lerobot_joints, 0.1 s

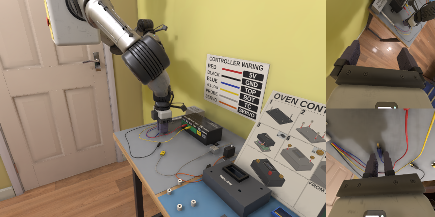R joints 18 65 -70 114 41 -61 63, 272 -345 24, 0 0 -100, -12 -99 0, 17. L joints 50 27 -58 121 -117 79 19, 425 -11 326, 11 -59 -80, -87 -45 21, 94. Torso joints 571. Base. Camera -116 -1053 460, 45 81 -38, 87 -49 -1
{"right_j1.pos": 17.6, "right_j2.pos": 65.3, "right_j3.pos": -70.2, "right_j4.pos": 114.1, "right_j5.pos": 41.4, "right_j6.pos": -60.7, "right_j7.pos": 63.5, "right_grip.pos": 18, "left_j1.pos": 49.6, "left_j2.pos": 26.5, "left_j3.pos": -57.9, "left_j4.pos": 121.0, "left_j5.pos": -116.5, "left_j6.pos": 78.8, "left_j7.pos": 18.8, "left_grip.pos": 100, "t1.pos": 571.2, "forward.pos": 0.0, "left.pos": 0.0, "turn_left.pos": 0.0}

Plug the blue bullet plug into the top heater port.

{"right_j1.pos": 17.1, "right_j2.pos": 64.7, "right_j3.pos": -70.3, "right_j4.pos": 112.8, "right_j5.pos": 40.9, "right_j6.pos": -59.9, "right_j7.pos": 63.2, "right_grip.pos": 18, "left_j1.pos": 49.6, "left_j2.pos": 26.5, "left_j3.pos": -57.9, "left_j4.pos": 121.0, "left_j5.pos": -116.5, "left_j6.pos": 78.8, "left_j7.pos": 18.8, "left_grip.pos": 100, "t1.pos": 571.3, "forward.pos": 0.0, "left.pos": 0.0, "turn_left.pos": 0.0}
